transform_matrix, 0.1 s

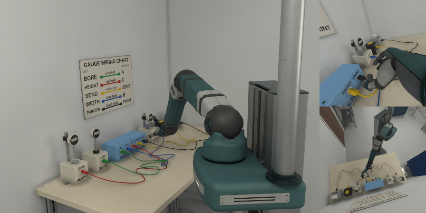R 290 -753 96, 69 -48 -54, -55 -84 4, 22, tips 16 21 107, 17 72 108, 6 44 75. Base. Camera 269 923 626, -1 -98 -22, -100 2 -3
matrix: 0.466 -0.548 0.695 0.290 -0.270 -0.836 -0.478 -0.753 0.843 0.035 -0.537 0.096; gripper: 0.022; thumb: 0.016 0.021 0.107; index: 0.017 0.072 0.108; middle: 0.006 0.044 0.075
base: 0.000 0.000 0.000

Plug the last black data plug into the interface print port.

matrix: 0.461 -0.562 0.686 0.274 -0.278 -0.826 -0.490 -0.742 0.843 0.035 -0.537 0.129; gripper: 0.029; thumb: 0.015 0.016 0.107; index: 0.015 0.077 0.108
